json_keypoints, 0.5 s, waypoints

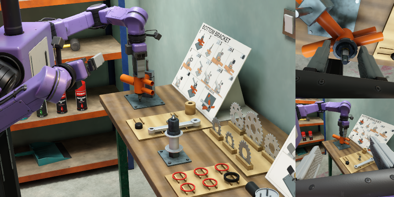R 363 -306 1215, 16 99 -7, 95 -13 29, 94. L 444 213 1003, 0 0 -100, 38 -92 0, 54. Camera 697 -1582 1645, -11 92 -38, 99 11 -4
{"right": {"points": [344.2, -423.9, 1223.3, 308.8, -298.3, 1198.5, 417.0, -313.0, 1231.3]}, "left": {"points": [444.1, 212.9, 1123.1, 458.6, 178.3, 1003.2, 430.1, 246.8, 1002.9]}}

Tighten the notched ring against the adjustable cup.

{"right": {"points": [344.0, -423.9, 1223.4, 308.7, -298.3, 1198.6, 416.9, -313.1, 1231.5]}, "left": {"points": [443.8, 212.3, 1123.0, 481.4, 210.5, 1003.1, 407.2, 214.2, 1002.8]}}
